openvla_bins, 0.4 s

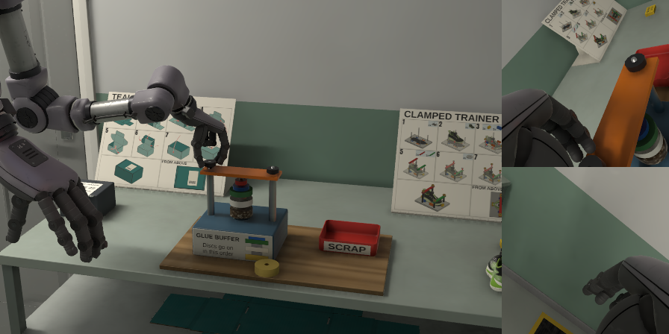R -248 91 876, 0 94 33, 97 8 -24, 96, tips 15 -12 123, 26 105 124, 5 106 125, -16 106 122, -40 102 103. L -98 -16 1672, 0 94 33, -81 19 -55, 34, tips 15 -22 124, 23 -71 125, 5 -71 125, -11 -40 66, -27 -37 59. Base. Camera 763, 0 -94 -33

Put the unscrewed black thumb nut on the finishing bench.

128 128 128 128 128 128 255 128 128 128 128 128 128 128 128 128 128 128 128 128 128 128 128 128 128 128 128 128 62 128 125 128 128 133 128 128 131 128 128 128 128 128 128 128 128 128 128
